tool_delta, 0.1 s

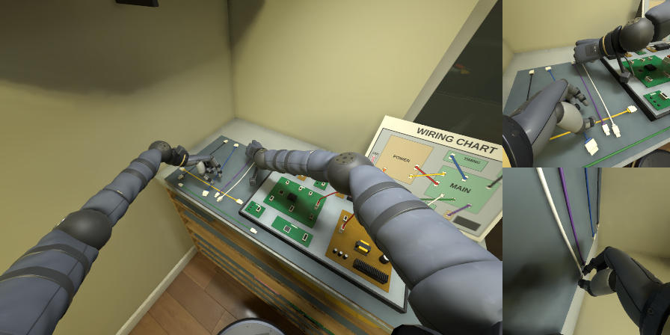R 43 594 667, 45 63 63, -81 -1 59, 0, tips 16 37 125, 18 59 127, 6 44 64, -10 41 57, -21 41 52. L -140 564 495, 48 81 -34, -57 0 -82, 14, tips 15 -26 125, 15 -67 125, 6 -44 74, -10 -40 66, -22 -39 60. Base. Camera 625, 0 71 70, 100 0 0

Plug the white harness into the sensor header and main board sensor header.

R488499476503506502500t505514495i500483494m500500500r500500500l500500500 L500501499500500500499t500499500i500500500m500500499r500500500l500500501 B500500500
